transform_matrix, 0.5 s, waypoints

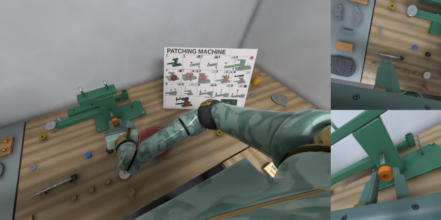R 506 13 95, 96 7 -26, 0 -97 -26, 27. L 428 338 321, 20 -1 -98, 0 -100 1, 0. Base. Head -26 52. Camera 122 -32 603, 55 -27 -79, -44 -90 0
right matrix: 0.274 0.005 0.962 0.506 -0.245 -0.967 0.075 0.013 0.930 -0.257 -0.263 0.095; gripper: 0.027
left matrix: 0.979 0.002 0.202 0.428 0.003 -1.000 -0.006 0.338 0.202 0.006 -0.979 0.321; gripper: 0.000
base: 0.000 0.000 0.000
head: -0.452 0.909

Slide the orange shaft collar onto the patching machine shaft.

right matrix: 0.271 0.006 0.962 0.515 -0.241 -0.968 0.074 0.014 0.932 -0.252 -0.261 0.094; gripper: 0.000
left matrix: 0.979 0.002 0.202 0.427 0.003 -1.000 -0.006 0.338 0.202 0.006 -0.979 0.321
